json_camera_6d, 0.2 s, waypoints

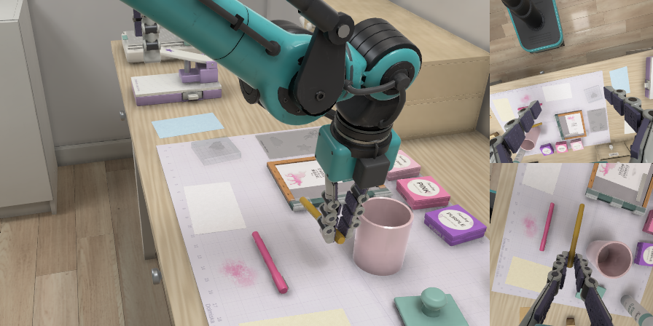R 123 83 737, -5 74 67, 95 -18 26, 13. L -151 -178 860, -1 86 51, -27 -49 83, 116. Camera 1340, 1 -86 -51
{"right": {"position": [0.123, 0.083, 0.737], "rotation": [-0.313, -0.652, 0.691, 0.949, -0.177, 0.262], "gripper": 0.013}, "left": {"position": [-0.151, -0.178, 0.860], "rotation": [-0.963, 0.125, -0.239, -0.269, -0.492, 0.828], "gripper": 0.116}}

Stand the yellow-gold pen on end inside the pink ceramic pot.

{"right": {"position": [0.142, 0.038, 0.707], "rotation": [-0.368, -0.486, 0.793, 0.929, -0.237, 0.286], "gripper": 0.000}, "left": {"position": [-0.151, -0.178, 0.860], "rotation": [-0.963, 0.126, -0.238, -0.269, -0.492, 0.828], "gripper": 0.116}}
